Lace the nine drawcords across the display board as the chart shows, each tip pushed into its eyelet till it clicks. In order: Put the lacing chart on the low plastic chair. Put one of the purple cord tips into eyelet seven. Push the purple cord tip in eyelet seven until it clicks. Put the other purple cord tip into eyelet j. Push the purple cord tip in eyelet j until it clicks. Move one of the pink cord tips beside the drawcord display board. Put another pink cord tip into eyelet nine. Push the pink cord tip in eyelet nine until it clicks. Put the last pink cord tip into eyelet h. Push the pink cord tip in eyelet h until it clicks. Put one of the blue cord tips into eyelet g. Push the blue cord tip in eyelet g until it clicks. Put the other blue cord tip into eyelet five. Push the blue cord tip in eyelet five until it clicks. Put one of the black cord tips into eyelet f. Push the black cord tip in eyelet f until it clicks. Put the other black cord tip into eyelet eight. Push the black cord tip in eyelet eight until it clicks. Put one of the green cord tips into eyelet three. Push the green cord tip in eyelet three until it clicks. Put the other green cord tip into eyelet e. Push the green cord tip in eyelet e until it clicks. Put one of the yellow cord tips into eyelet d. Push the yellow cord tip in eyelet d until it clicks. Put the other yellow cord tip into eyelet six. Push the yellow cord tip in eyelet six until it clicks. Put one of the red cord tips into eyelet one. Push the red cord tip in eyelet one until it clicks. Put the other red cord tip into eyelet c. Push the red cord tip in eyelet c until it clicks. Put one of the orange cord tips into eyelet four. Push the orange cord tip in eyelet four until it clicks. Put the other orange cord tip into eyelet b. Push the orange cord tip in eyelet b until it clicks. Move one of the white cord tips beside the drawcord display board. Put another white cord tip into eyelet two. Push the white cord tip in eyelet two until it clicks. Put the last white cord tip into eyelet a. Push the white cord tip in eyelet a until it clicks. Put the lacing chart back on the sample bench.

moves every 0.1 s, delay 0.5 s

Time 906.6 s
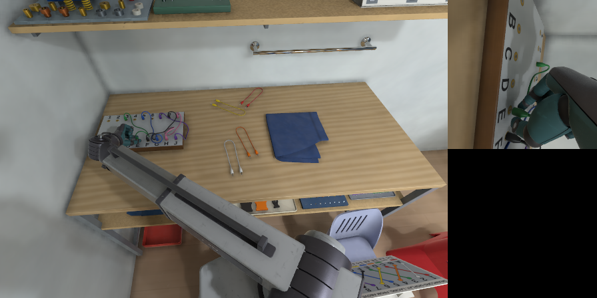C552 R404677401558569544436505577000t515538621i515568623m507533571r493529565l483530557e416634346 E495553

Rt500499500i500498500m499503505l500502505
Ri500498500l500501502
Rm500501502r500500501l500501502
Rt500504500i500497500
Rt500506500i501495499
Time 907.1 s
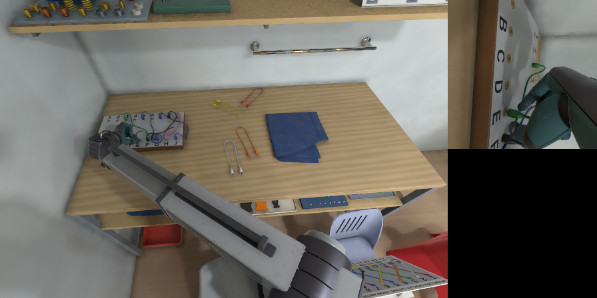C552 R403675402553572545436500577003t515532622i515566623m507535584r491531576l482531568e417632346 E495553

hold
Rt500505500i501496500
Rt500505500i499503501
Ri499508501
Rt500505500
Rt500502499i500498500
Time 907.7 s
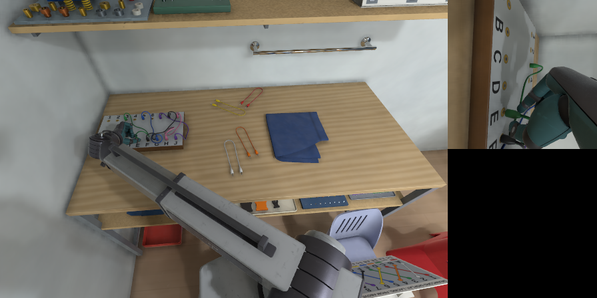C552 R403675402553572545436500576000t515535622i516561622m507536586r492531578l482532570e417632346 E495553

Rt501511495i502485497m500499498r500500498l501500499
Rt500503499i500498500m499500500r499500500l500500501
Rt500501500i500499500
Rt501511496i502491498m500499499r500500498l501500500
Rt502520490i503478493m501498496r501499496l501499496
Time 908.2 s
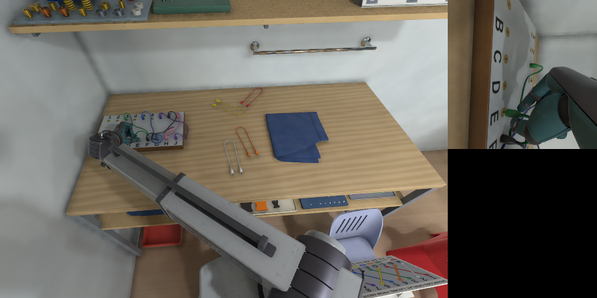C552 R403675402553572545436500576000t515539623i515567623m506536587r492531578l482532570e417632346 E495553

Rt503526486i504474490l502499496
Rm500498496r500499496l502499496
R501500500t503526487i505474490m500498496r500499496l502500496
Rm500498496r500499496l501499496
R501502500r500499496l501499496
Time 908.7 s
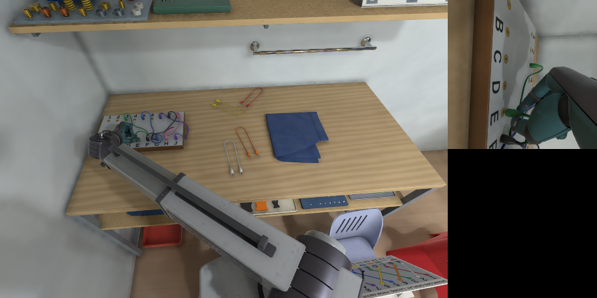C552 R403675402553572545436500576000t516541622i516560622m506537586r491531578l482532570e417632346 E495553

Rt504528486i505475489m501498496r500499496l500499496
R501502500r500499496
R501503500m500498496r500499496l500500498
R502504500r500499496l500501498
R502505500
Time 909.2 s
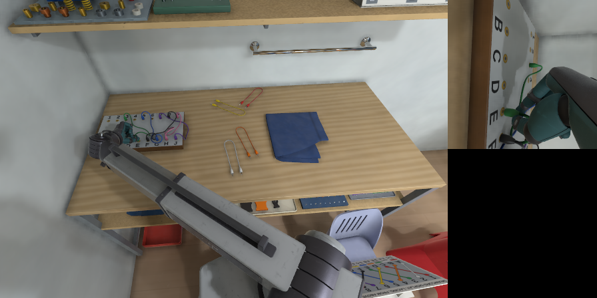C552 R403675402553572545436500577000t515542622i517557621m506536584r492529572l484531563e417632346 E495553

R501505500m501499496r500500497l500501499
R501506500
R502507500
R502508499m500499496r500501498l501500500
hold
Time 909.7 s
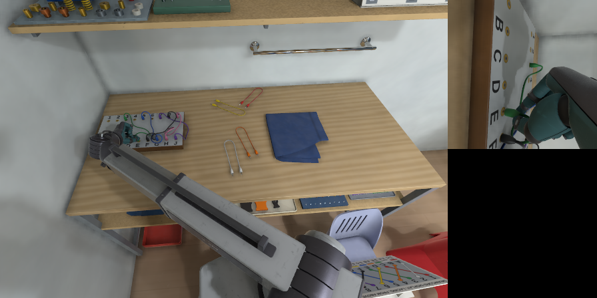C553 R403679398553572546435499576000t514543621i516557621m506536582r492528567l483530558e417637342 E495553

R502509500
R502510500
hold
R501509498m501499496r499500498
hold
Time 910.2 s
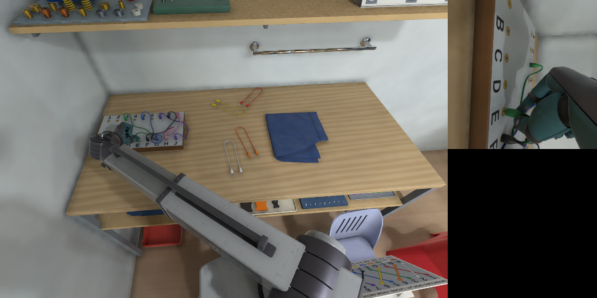C553 R403680398553572546435499576000t512544621i516558621m506538581r492528565l483531557e417638342 E495553

hold
hold
hold
hold
R501507499m500499498
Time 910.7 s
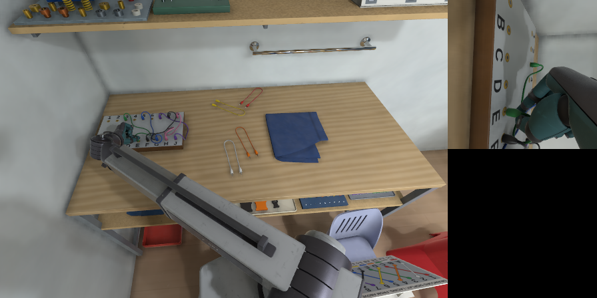C553 R402680399553572546435499576000t511546620i516558621m506539580r492529565l483531557e417638343 E495553

R501501498t507518490i504477491m500499499r500501500l500500502
R501495498t506504497i502490497m500498500r500500503l500500505
R501495498t504488501i500503500m500498504r499502510l500501512
R501496498499500500500t503484502i499507501m500498508r499501508l500501508
Rt502483502m500498506
Rt500490502i498505501r500501503l500500502
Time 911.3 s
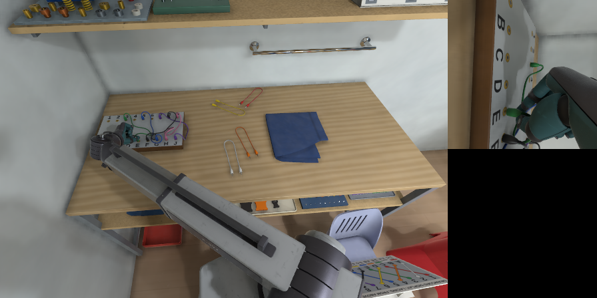C553 R403680398553572546435499576000t511547620i516558621m506539579r492529564l483531557e417638343 E495553

Rt500497501i499502501m500499501r500501503l500501502
Ri499500500r500501503l500501502
Ri500499500r500501502l500501504
hold
Rl500500503
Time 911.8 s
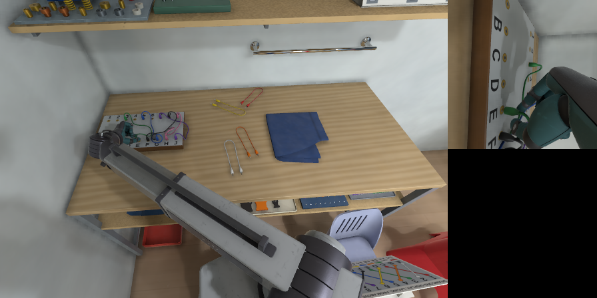C552 R404674401553572545436500577003t515532621i516564622m506537586r491530574l482532565e418631346 E495553

R501501502
hold
hold
hold
R499501501
R497502502t500502500i500498500
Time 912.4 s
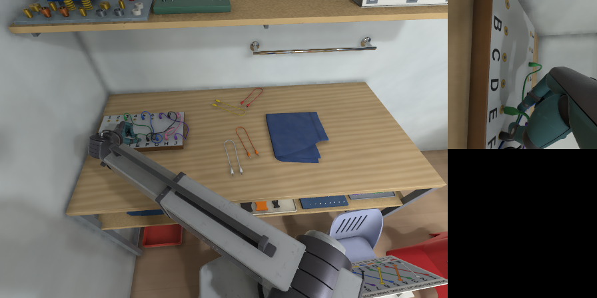C552 R404674402553572545436500577005t515531622i515565623m506536587r491532578l482532570e418631346 E495553

Rt500506499i501495499
Rt500506500
Rt500505500
Rt500503500i500503500
Rt500504500i499504501
Rt500504500i499504501
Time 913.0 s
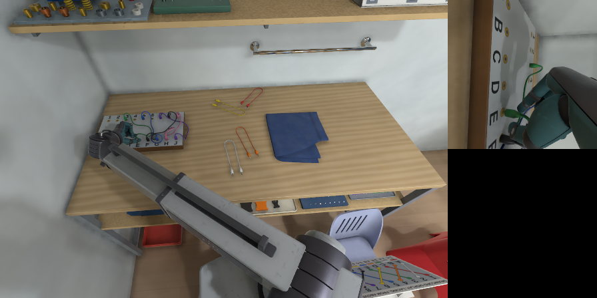C552 R403675402553572545436500577000t515534622i516561622m506536587r491532578l482532570e417632346 E495553

Rt500504500i499503501
Rt500505500i500499500
Ri501496499
Ri501495499
Ri500498500
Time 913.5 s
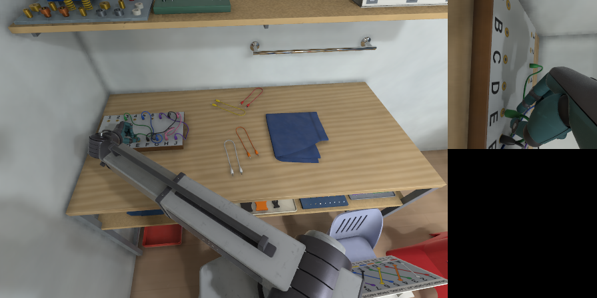C552 R403675402553572545436500577000t515539622i516564622m506536587r491532578l482532570e417632346 E495553

Rt500506497i499502500m500499499
Rt501513494i501496499m500498496r500499496l501500498
Rt501515493i501492498l501499496
R501500500m500498496r500499496l502499496
R502500500t500512495i501492498m500498496r500499496l502499496
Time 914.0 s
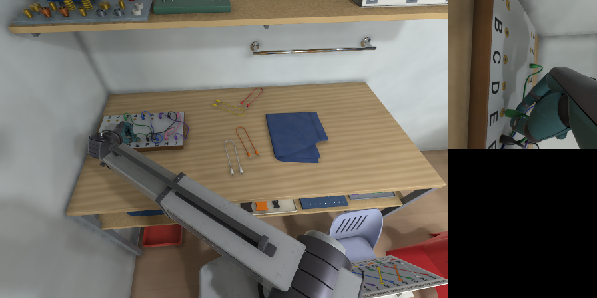C552 R403675402553572545436500577000t515540623i516562622m506537588r491532578l482532570e417632346 E495553

Ri501491498r500499496l502500496
Rt500513495m501498496r500499496l501499496
Rt501513495i502490498m501498496r500499496l501499496
R501501501i502489497r500499496l500499496
R501502501t501515493m500498496r500499496
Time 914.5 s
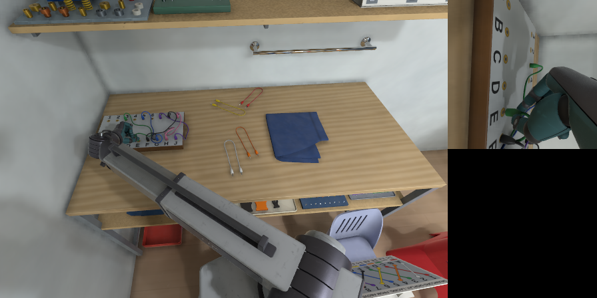C552 R403675402553572545436500577000t516543621i516562622m506537586r492531575l483531566e417632346 E495553

Rt501518492i502486496r500499496
R501503501t502520491i503483495m500498496r500499496l500501499
R502504501t502523489i503481494m500498496r500500496l500501499
R502504501t503525488i504478493r500500496
R501505501t504526486i504475491m500498496l500501499
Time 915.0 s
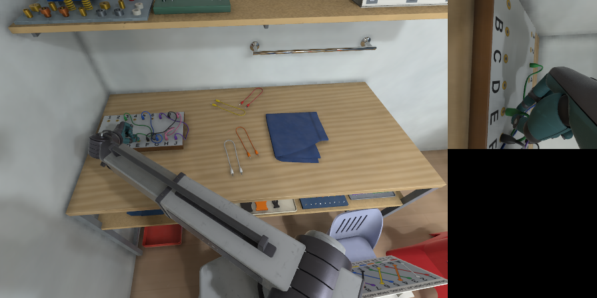C552 R403675402553572545436500577000t516543622i516562622m506537584r492529569l484530559e417632346 E495553

R501506501t504526486r500500497
R502507500
R502508500m501499496
R502508501
R502508501
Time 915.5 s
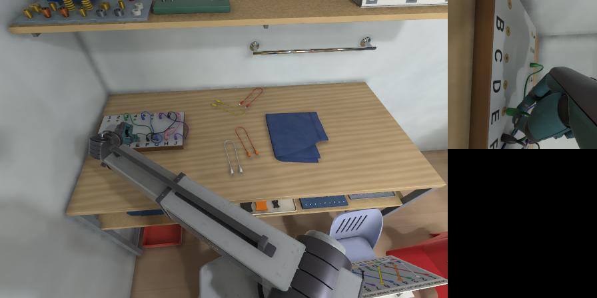C553 R403680398553572545435500576000t515545621i517563622m506537583r492528565l483531557e417637343 E495553

R502509501
hold
hold
R503507501m500499496
R503506501
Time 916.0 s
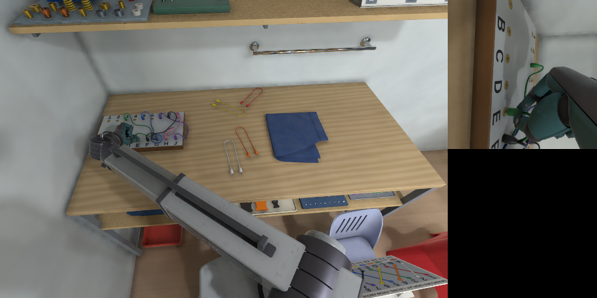C553 R402680398553572546435499576000t514545621i516563622m506538582r492528564l483531556e417638343 E495553

R502506500
R502506499
Rm501499496
R503506499
R504506500
R505506501
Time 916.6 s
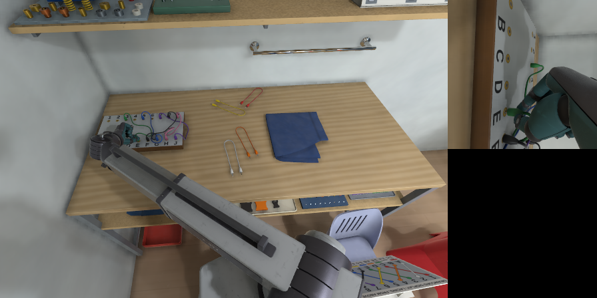C553 R402680398553572546435499576000t513545621i516563622m506538580r492528564l483531556e417638343 E495553

R504506502
hold
R502506501
R501507500
hold
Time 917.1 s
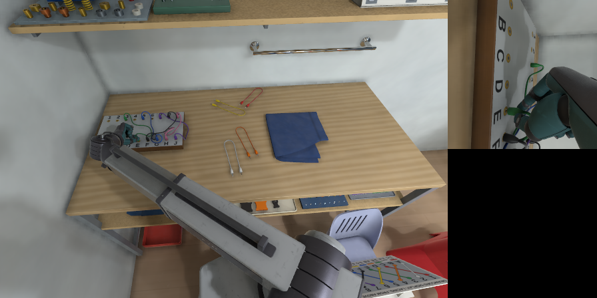C553 R403680398552572546435499576000t514546621i516564622m507538578r492528564l483531556e418638342 E495553

R502507500
R502505501
hold
hold
R502503501t505524487i504474491m500499499l500500501
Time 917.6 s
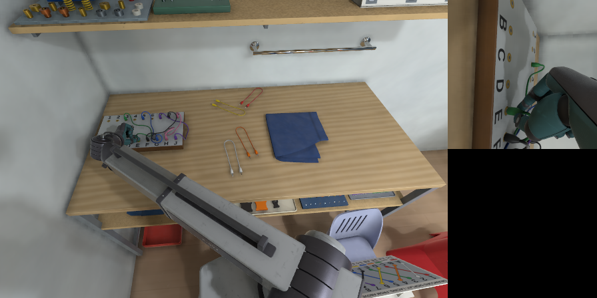C553 R403681398553572545435499576000t514546621i516564622m507538577r492528564l483531556e418639342 E495553

R502501501t503515492i502480494m500498500r500501502l501499504
R502500501t501498498i501491498m500498505r499501509l500500509
R501500500t501487501i500499500m500499509r499501508l500500509
R500496499t500486501i500501500l499501507
R498490498t500486501r500501503
R498481498499501501500t500494500r500501503l500501502
R501476501497503503500r500501503l500501502
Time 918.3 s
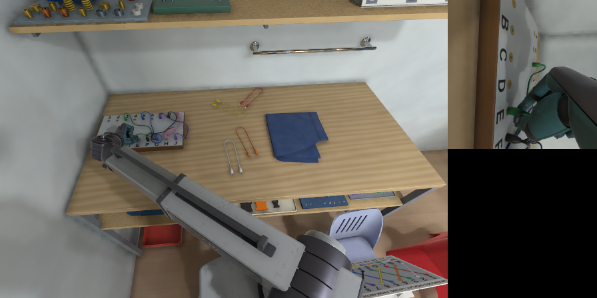C553 R403681398553572545435500576000t515545621i515563622m507537578r492529565l483531558e418638342 E495553

R510478510495506507500t500501500r500501503l500501502
R519485519493509509500r500501503l500501505
R526492524492510511500
R529497526492510512500r500500501
R531498526493511512500
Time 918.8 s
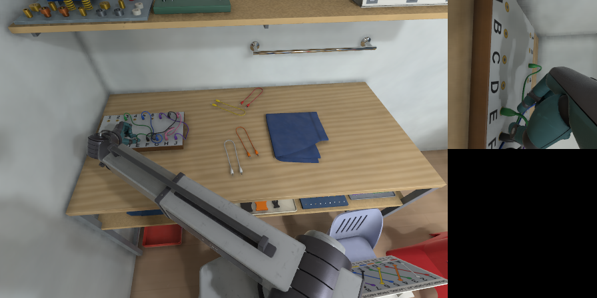C552 R403671400553573543437500577005t515530622i515564622m507537586r491530575l482532566e418627346 E495553

R532500526493511512500
R533500525493510513500
R533500524494511513500
R534500523495511513500
R534500523496510513500
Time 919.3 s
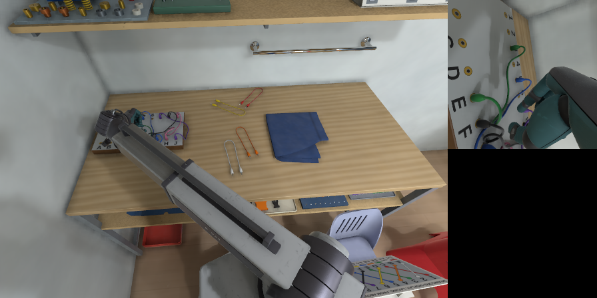C552 R414666411543587524451500587004t515531622i516564622m507537586r491531579l482532570e430618361 E495553

R535500523496510513500
R535500522496511514500
R535500522497511514500
R535500522498511514500
R535501521498511514500
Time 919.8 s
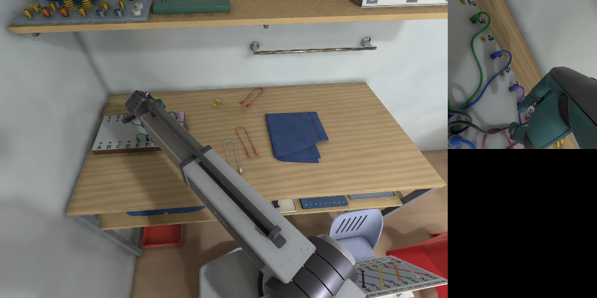C552 R431666423523597506470501595004t515531622i516564622m507537586r491531579l482532571e450615377 E495553

R535501520499511514500
R536501520500511514500
R536501520500511514500
R536501520500510514500
R535502519501510514500
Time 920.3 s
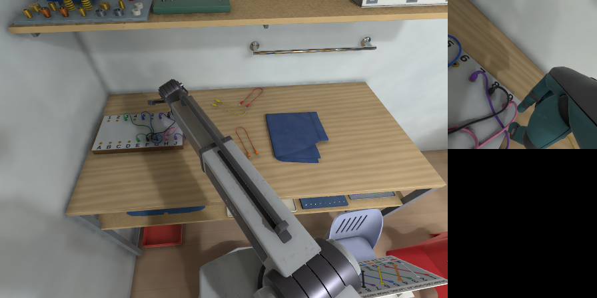C552 R449667435497600498490502599004t515531622i516564622m507537586r491531579l482532571e472615388 E495553

R535502518502511514500
R536502518502511513500
R536502517502511513500
R536502516503511514500
R535502515504511514500
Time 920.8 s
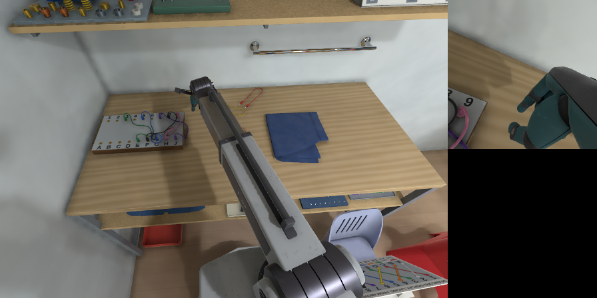C552 R467667446470595500509503600004t515531622i516564622m507537586r491531579l482532571e494619394 E495553

R534503514505511513500
R532507514505511512500
R528512513504510511500
R518519512504508508500
R507524510503505505500
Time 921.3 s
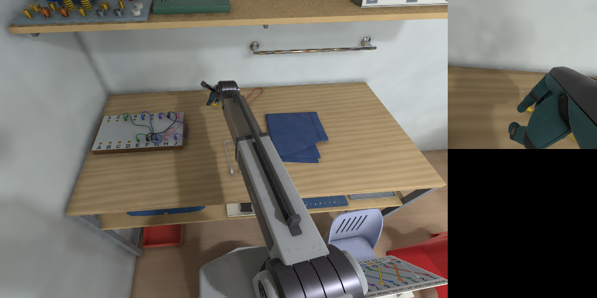C552 R485668455447584513529503596004t515531622i516564622m507537586r491531579l482532571e514625397 E495553

R500520507501503503500
R497513503500501501500
R498507501
hold
hold
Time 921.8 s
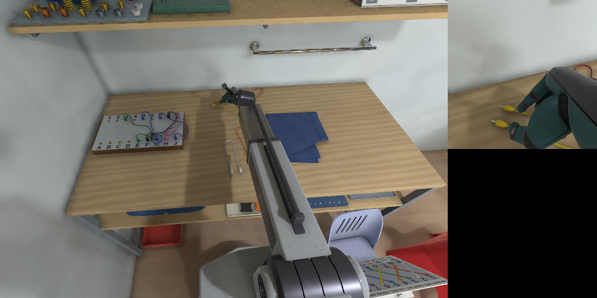C552 R498674463435570529544503590004t515531622i516564622m507537586r491531579l482532571e524637398 E495553

hold
hold
R500500500
hold
R500500500
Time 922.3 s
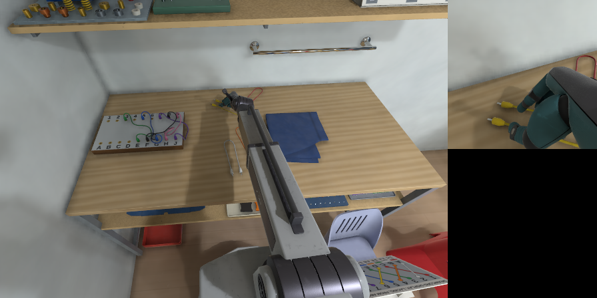C552 R497679464435569530545504589004t515531622i516564622m507537586r491531579l482532571e523641399 E495553

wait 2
R495502503
R489505506
R484509510500501500500
R482511511
R484512509
R489511507
R494509504
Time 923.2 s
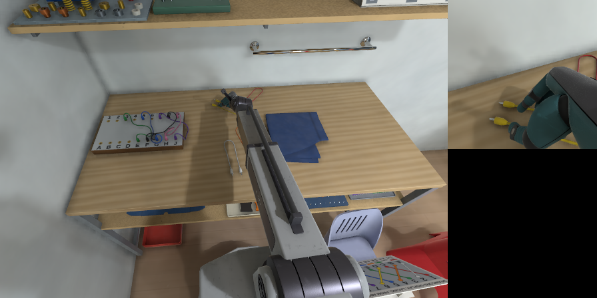C552 R494681466435569531546504589004t515531622i516564622m507537586r491531579l482532571e521642400 E495553

R497506502
hold
R501501500
hold
hold
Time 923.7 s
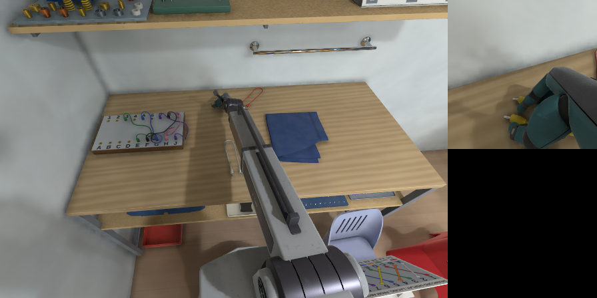C552 R487686469435569531546504589004t515531622i516564622m507537586r491531579l482532571e514647404 E495553

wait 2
R501501501
hold
R500501500
R500502500
Rt499501501i500498500
Rt499504500i500495499
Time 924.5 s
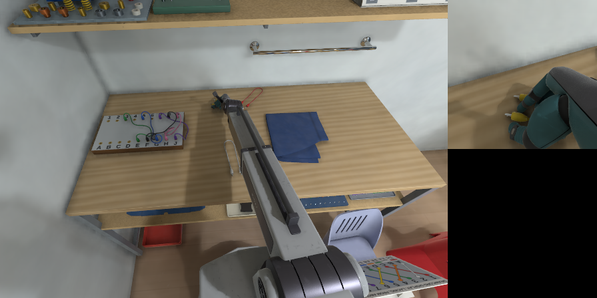C552 R487687469435569531546504589004t515531622i516564622m507537586r491531579l482532571e514648404 E495553

hold
Rt499505500i501496499
hold
Rt498504500i499503501
Rt499502499i499507501
Rt499506497i500502500m500499498r500499497l501500498
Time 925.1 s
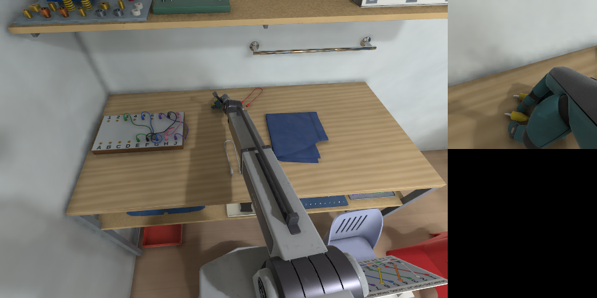C552 R487687469435569531546504589001t516533622i516560622m507537586r491531579l482532571e514648404 E495553

Rt499510497i501495499m500498496r500499496l501499496
R501501501l502499496
Rm500498496r500499496l501499496
Ri500494499m500498496r500499496l501499496
Rm500498496r500499496l501499496
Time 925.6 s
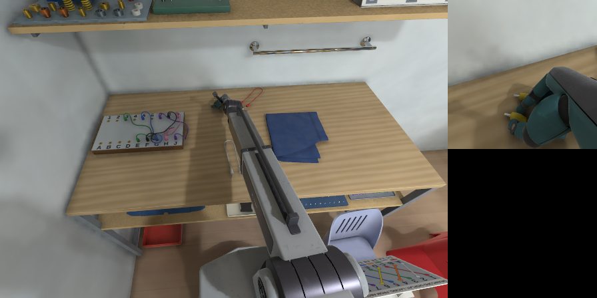C552 R487687469435569531546504589000t517536622i516563622m507537586r491531579l482532570e514648404 E495553

Rm500499496r500499496l501500496
Ri501494499m500499496r500499496l501500497
Rm500499496r500499496
Rm500499496r500499496l500500498
R500500501
